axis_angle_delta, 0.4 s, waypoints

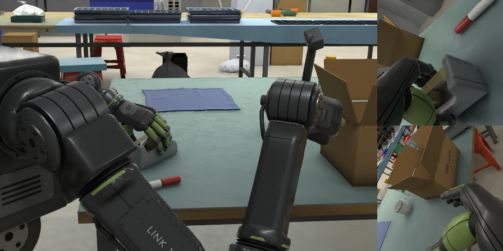R 466 -332 980, 57 79 -23, 73 -62 -28, 96, tips 15 -12 123, 21 106 124, 4 106 125, -13 107 122, -28 104 102. L 530 103 779, 43 -15 -89, -10 97 -21, 53, tips 15 -10 125, 21 -77 125, 4 -79 126, -13 -81 122, -27 -75 109. Camera -339 -743 1220, 73 61 -30, 64 -77 1

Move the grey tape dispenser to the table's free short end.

right position: -0.1 0.0 0.0; rotation: -0.48 -0.87 -0.11 0.1
left position: 0.0 0.0 -0.2; rotation: 0.86 0.41 0.30 0.1; gripper: 3.8; thumb: -0.1 -3.8 -0.9; index: 0.0 1.9 -0.4; middle: 0.0 1.1 -0.3; ring: 0.0 0.5 0.0; little: 0.0 0.1 0.0
